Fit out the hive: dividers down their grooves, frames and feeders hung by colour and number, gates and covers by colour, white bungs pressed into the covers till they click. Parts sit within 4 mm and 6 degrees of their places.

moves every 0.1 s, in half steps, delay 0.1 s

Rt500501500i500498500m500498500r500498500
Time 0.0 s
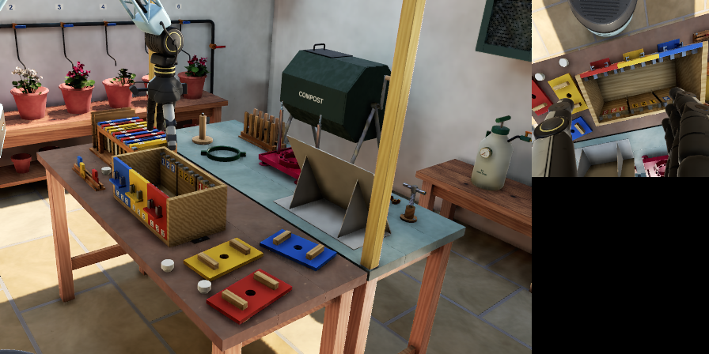C523 R436626623500600499463501593152t500408676i530590678m500590678r470590678e382471567

Rt500495496i500497500m500497500r500497500
Rt500510504i500479506m500479506r500479506
Rt500534510i500478506m500478506r500478506
Ri500478505m500478505r500478505
Rt500529507i500478503m500478503r500478503
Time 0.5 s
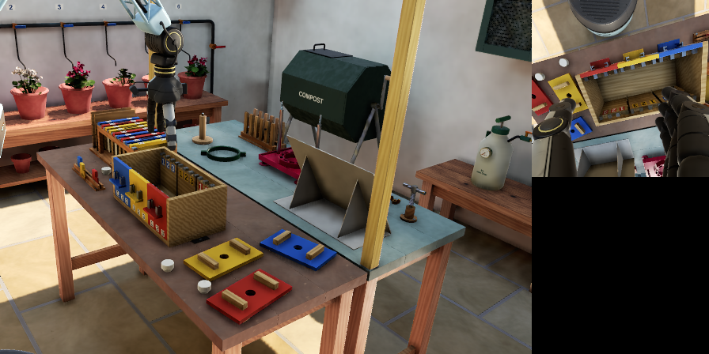C523 R436626623500600499463501593135t500416679i530574683m500574683r470574683e382471567

Rt500519503i500478502m500478502r500478502
Rt500513501i500478501m500478501r500478501
Rt500510499i500478499m500478499r500478499
Rt500510498i500483498m500483498r500483498
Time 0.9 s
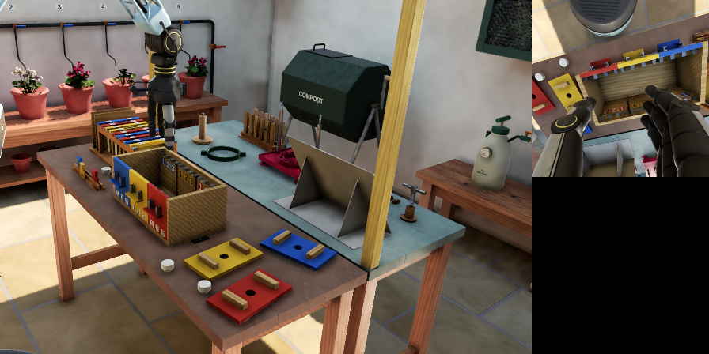C523 R436626623500600499463501593084t500444686i530551686m500551686r470551686e382471567

Rt500511498i500488498m500488498r500488498
Rt500513497i500492497m500492497r500492497
Rt500514496i500493497m500493497r500493497
Rt500513495i500494497m500494497r500494497
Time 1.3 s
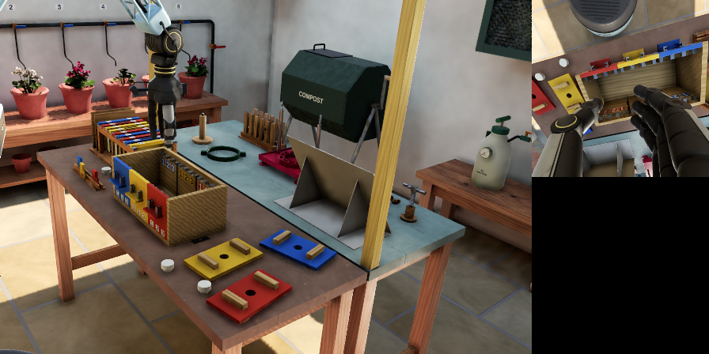C523 R436626623500600499463501593052t500456684i530531684m500531684r470531684e382471567

Rt500513494i500494496m500494496r500494496 B501500502
Rt500511495i500495497m500495497r500495497 B502500509
Rt500507496 B504500519
B505500529
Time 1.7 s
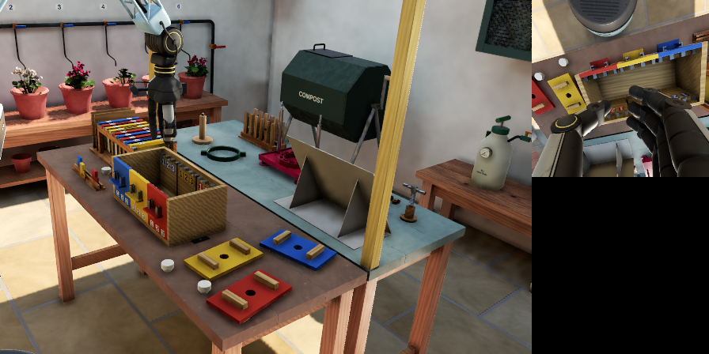C523 R436626623500600499463501593027t500472679i530523679m500523679r470523679e382471568

R499500502 B507500538
R499500502 B509500546
B511501554
R499500502 B512501561
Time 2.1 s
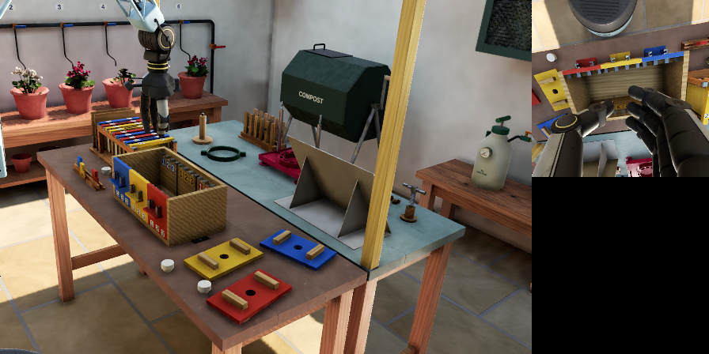C523 R428626635500600500455500589020t500477676i530521678m500521678r470521678e380471576

B514501567
B515501571
R500500500 B515501576
B515501579
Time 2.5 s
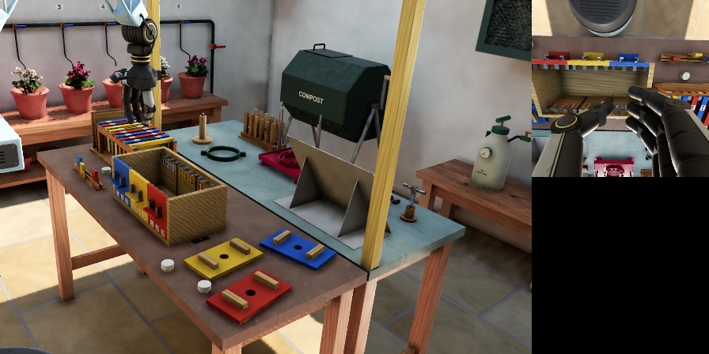C523 R408626660500600500437501578020t500478676i530521678m500521678r470521678e373471591

R497498500 B516501580
B517501580
B516501580
B515501578
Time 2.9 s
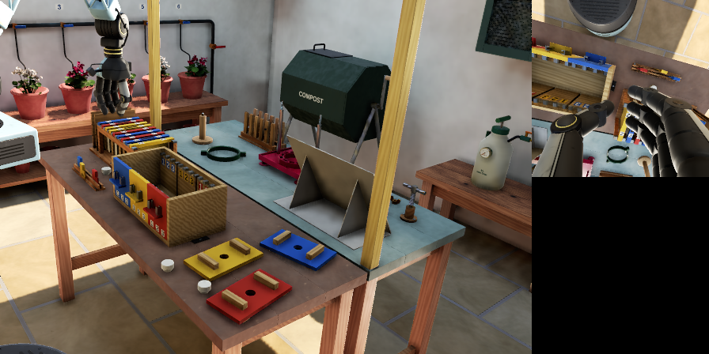C523 R380626682501600500421501561020t500478676i530521678m500521678r470521678e362471606

B515501575
B514501570
B513501565
R501500498 B512501558
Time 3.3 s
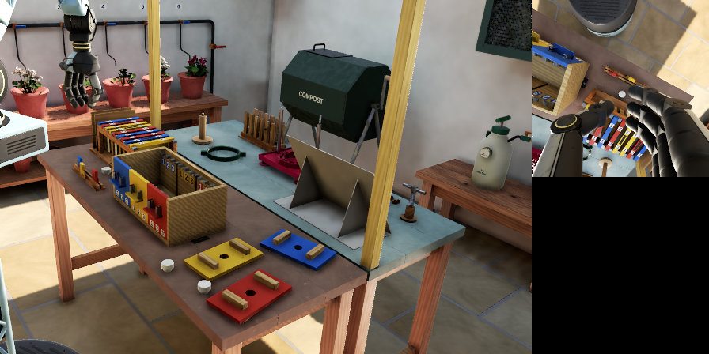C523 R350626696501600500410501543020t500478676i530521678m500521678r470521678e348471619

B511501551
B509501542
B507501534
R501500498 B505500525
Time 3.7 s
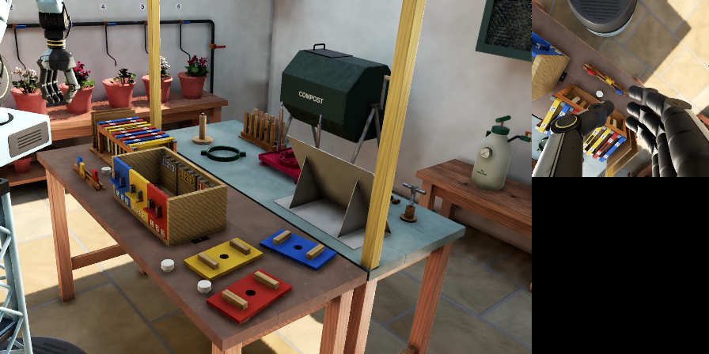C523 R327626702501600500404501529020t500478676i530521678m500521678r470521678e338471625

R503500500 B503500515
R504500501
hold
hold
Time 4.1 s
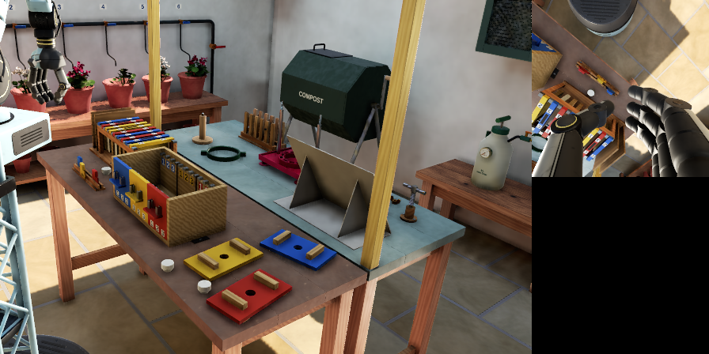C523 R320626703501600500403501524020t500478676i530521678m500521678r470521678e334471627

hold
R507506526500506500500i500499500m500499500r500499500
R516514554502512501500t500503499i500497499m500497499r500497499
R526524584500518503500t500501500i500498500m500498500r500498500
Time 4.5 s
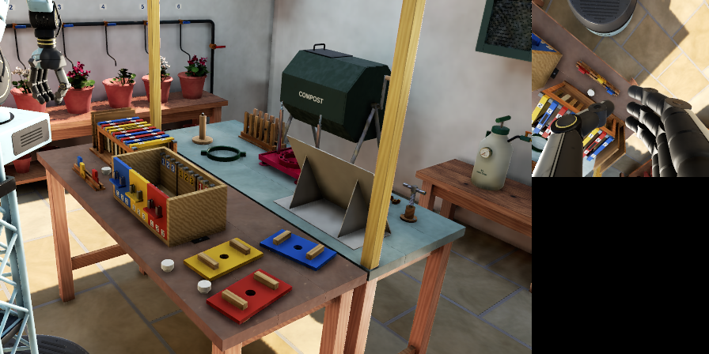C523 R321626705501600500403501525020t500478676i530521678m500521678r470521678e334472628

R530530597500520503500t500504499i500498499m500498499r500498499
R531530606500522503500t500500501i500499500m500499500r500499500
R533530607502524504500i500500501m500500501r500500501
R533530607503524502500i500501500m500501500r500501500
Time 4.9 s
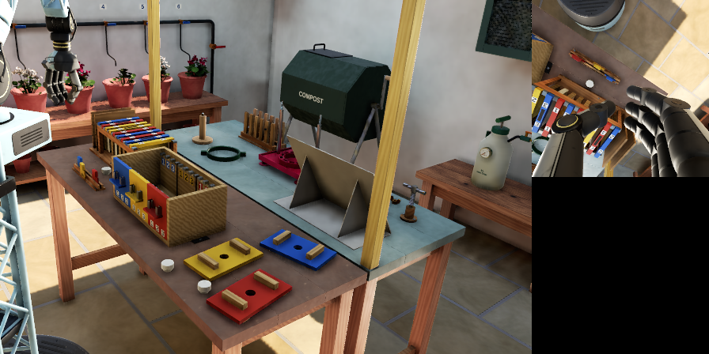C523 R327631724499600500408499539015t500480675i530519678m500519678r470519678e337482642

R533530607503524502500
R530530607503522502500
R533530607505522504500
R533530607506524502500
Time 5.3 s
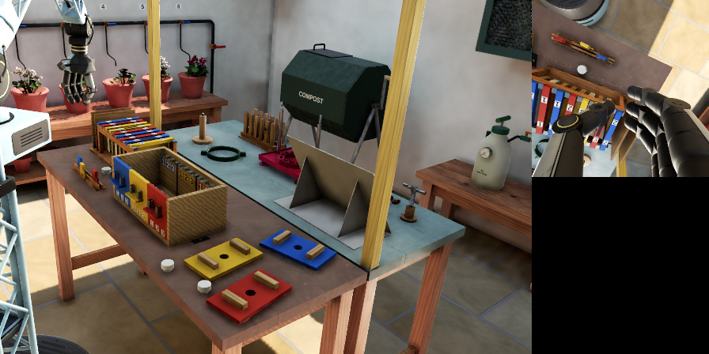C523 R334638746497600500416497554017t500479676i530519678m500519678r470519678e340497655

R533530607504524501500
R532530609504524501500
R533530607505524504500
R532530602505522504500
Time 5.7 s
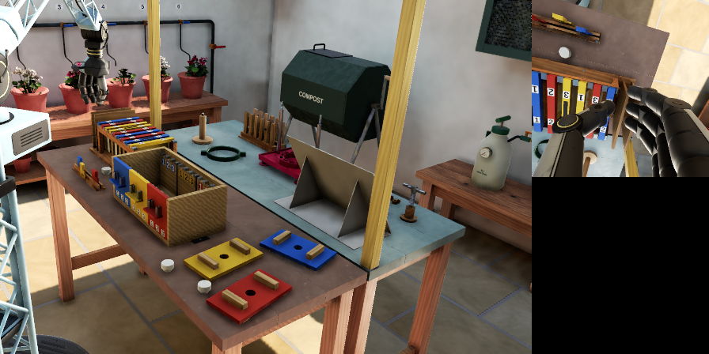C523 R340643765496600502424495565018t500479676i530519678m500519678r470519678e342515667

R530528595504520501500
R521530570504516501500
R512528543504510501500
R508516519
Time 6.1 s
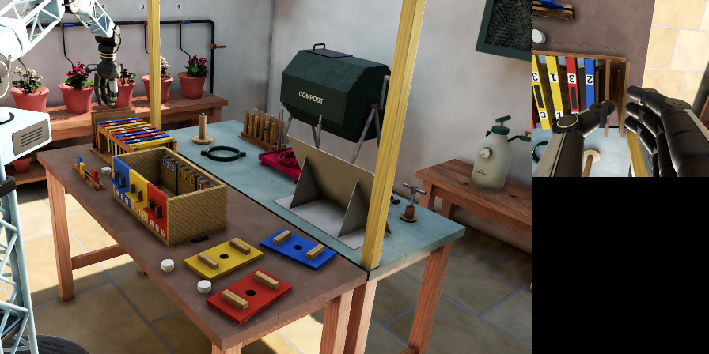C523 R347650787495600505436493577018t500479676i530519678m500519678r470519678e344537677

R502506507
R499500502
hold
hold
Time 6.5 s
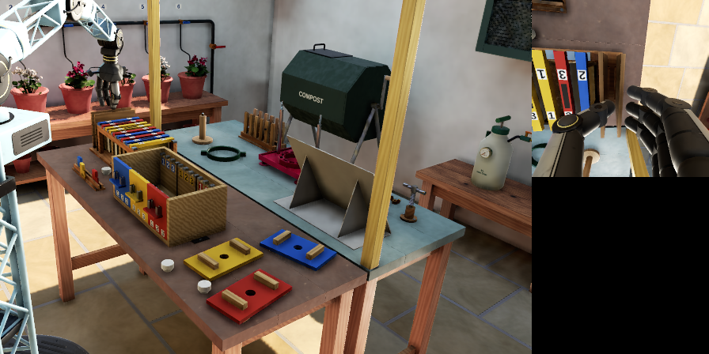C523 R347652790495600506438492578018t500479676i530519678m500519678r470519678e344541678

hold
R500510503
R498522506
R498528506
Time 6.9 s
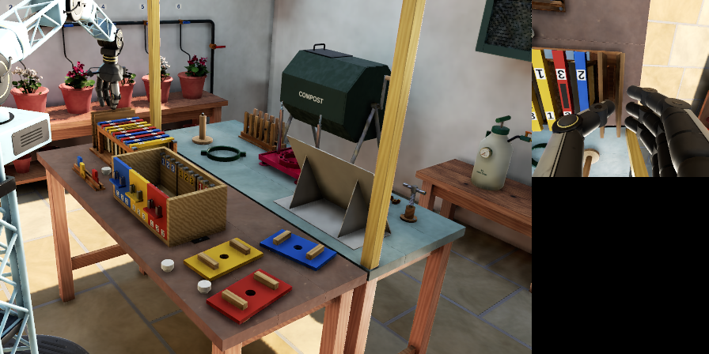C523 R347653790495600506438492578018t500479676i530519678m500519678r470519678e344542678

R499524504
R500520500
R500520500
R500512500
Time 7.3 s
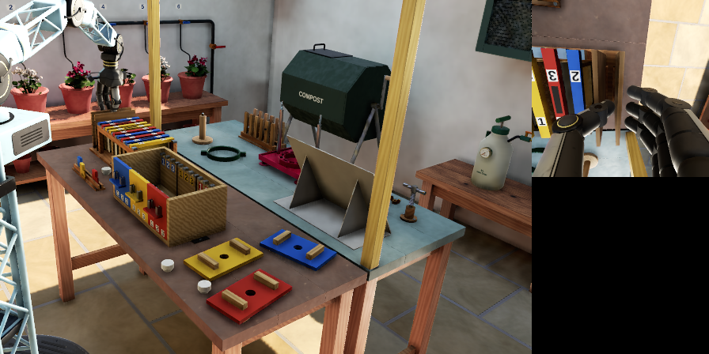C523 R347658791495600506438492578018t500479676i530519678m500519678r470519678e344546679

hold
hold
hold
Rt500503499i500499500m500499500r500499500
Rt500506499i500496500m500496500r500496500
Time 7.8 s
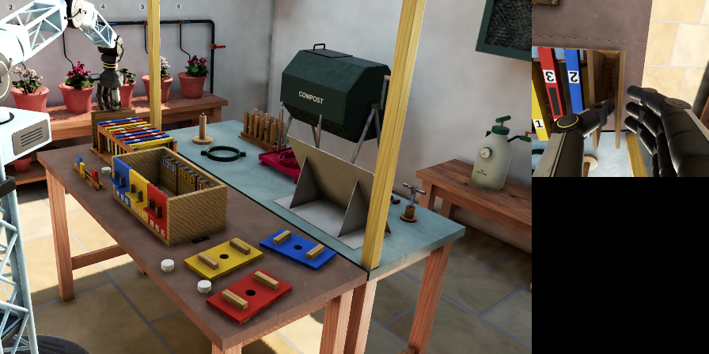C523 R347659791495600506438492578018t500479676i530519678m500519678r470519678e344547680

hold
Rt500505500i500496500m500496500r500496500
Rt500504500i500496500m500496500r500496500
Rt500504500i500496500m500496500r500496500
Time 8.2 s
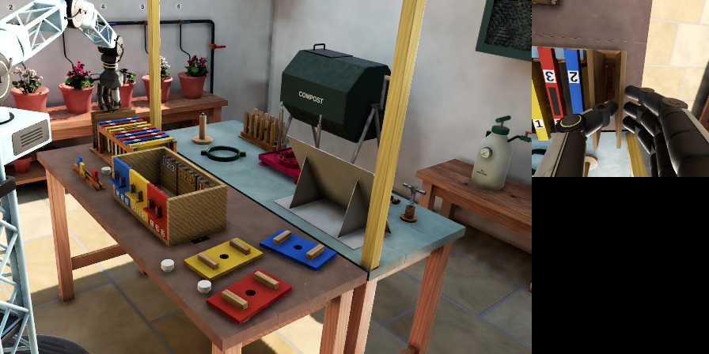C523 R347659791495600506438492578008t500485676i530515678m500515678r470515678e344547680

Rt500502500i500496500m500496500r500496500
Rt500501500i500501500m500501500r500499500
Rt500507497i500498499m500498499r500498499
Rt500513494i500494497m500494497r500495497
R500498500t500517492i500491497m500491497r500492497
R500486500r500491497
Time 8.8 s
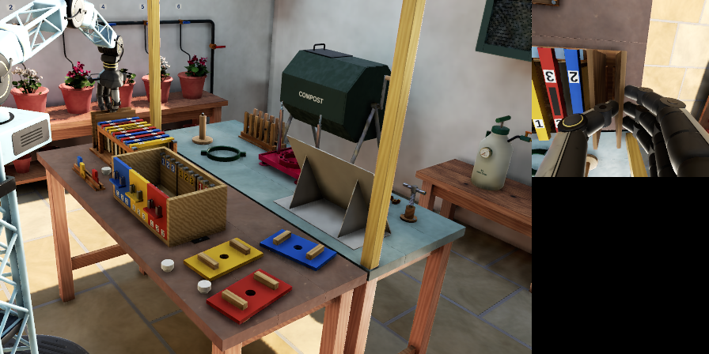C523 R347659791495600506438492578004t500487675i530513678m500513678r470513678e344547680

R500468500i500492497
R500440500m500492497
R501418498
R500396500
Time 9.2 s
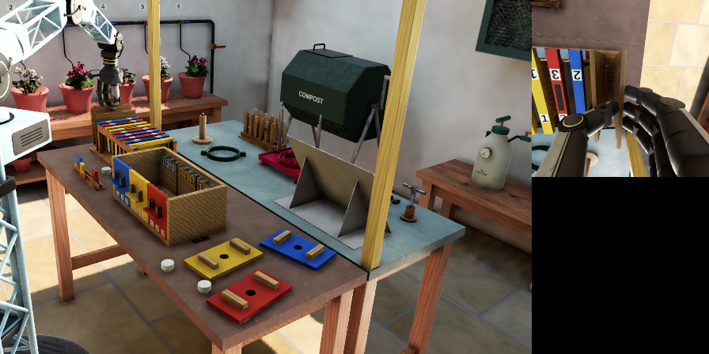C523 R347653791495600507438492578002t500487675i530513678m500513678r470513678e344543679

R500388500
R500382500
R501386498498498499500
R507402488
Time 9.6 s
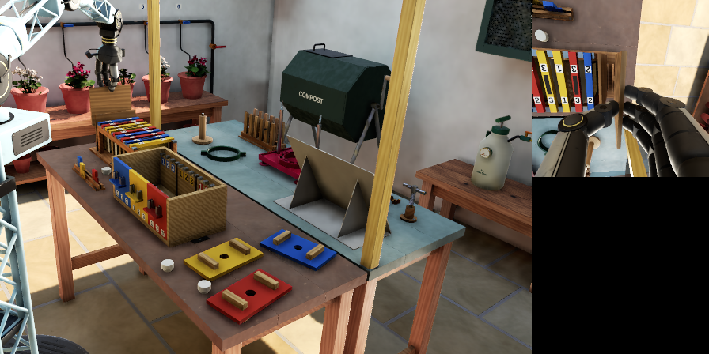C523 R347631791495600507438491578002t500487675i530513678m500513678r470513678e344532675

R517426472e498440473
R534458447e508420461
R545482426e519410449
R554496408500500500500e528406441
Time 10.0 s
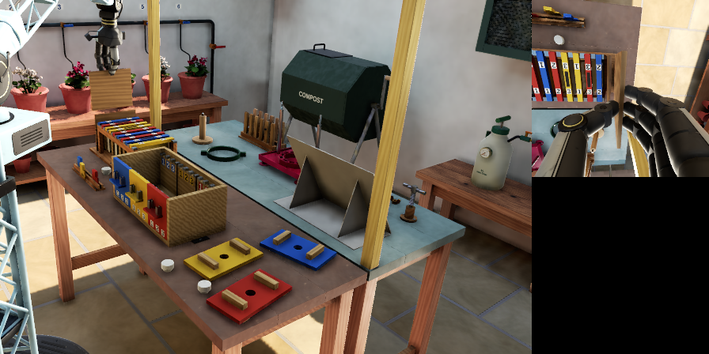C523 R350615785496600507437492577002t500487675i530513678m500513678r470513678e344518669

R556498402e529410437
R559498399e529418437
R561498400498500499500e528428438
R563498400
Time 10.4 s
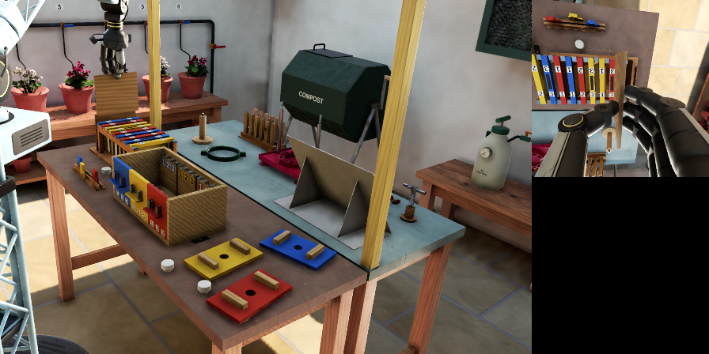C523 R362615765495600507437491577002t500487675i530513678m500513678r470513678e350499656

R561496400
R561496400500502500500
R561498400
R562498398498500499500
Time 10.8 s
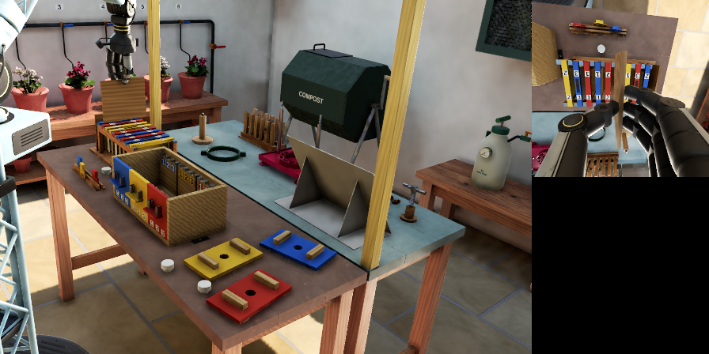C523 R374615744496600508437491577002t500487675i530513678m500513678r470513678e356486643

R561498400
R561498400498500499500
R562498401
R562498401
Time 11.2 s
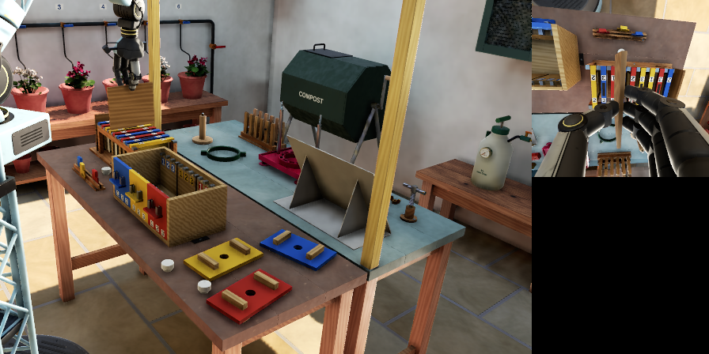C523 R386615723497600508437492577002t500487675i530513678m500513678r470513678e361477630

R561498400498500499500
R561498400
R561498400500500500500
R561500400500500500500
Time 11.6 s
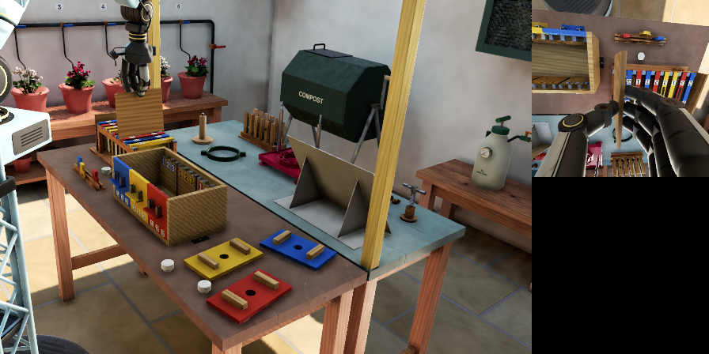C523 R399615702497600508437492577002t500487675i530513678m500513678r470513678e365470618

R561500400
R561498400498500499500
R561498400
R562498398
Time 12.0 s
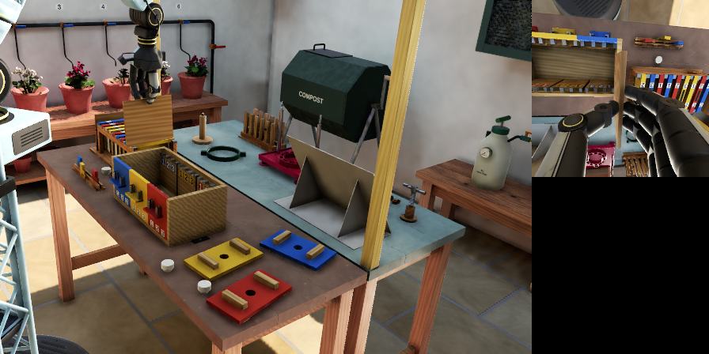C523 R411615681497600509437491577002t500487675i530513678m500513678r470513678e368466606

R561498400501500498500
R561500400
R561500400
R562500401e510494465
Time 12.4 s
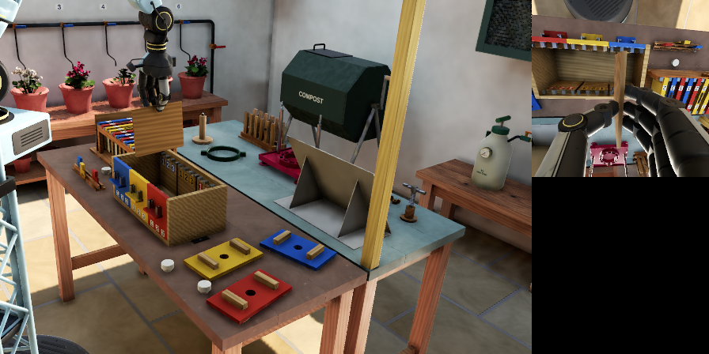C523 R423615660498599510437491577002t500487675i530513678m500513678r470513678e371463595

R562498401
R558498403
R555502411
R541518435
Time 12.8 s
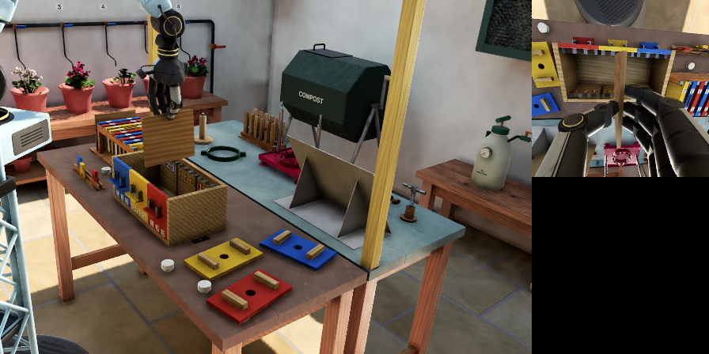C523 R436615640498599510437491577002t500487675i530513678m500513678r470513678e374462587

R524532460498500499500
R509528482
hold
hold
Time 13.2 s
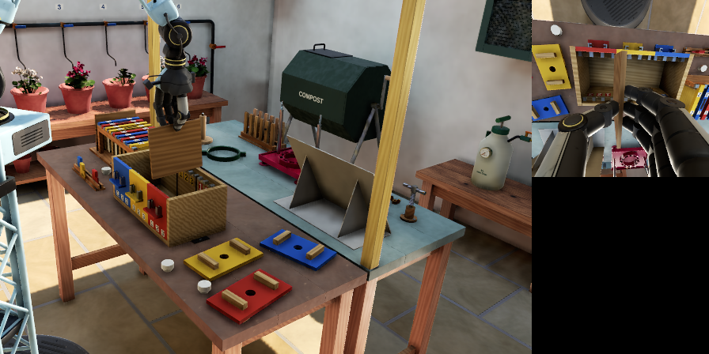C523 R442620630498600510437491577002t500487675i530513678m500513678r470513678e379463585

hold
hold
hold
R500500500
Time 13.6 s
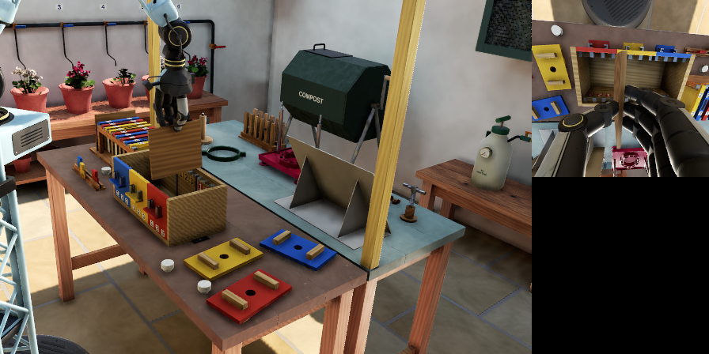C523 R442620629498600509437492577002t500487675i530513678m500513678r470513678e379463585

R501506498502500501500
R501510498503500502500
R502512497505500504500
R501510498
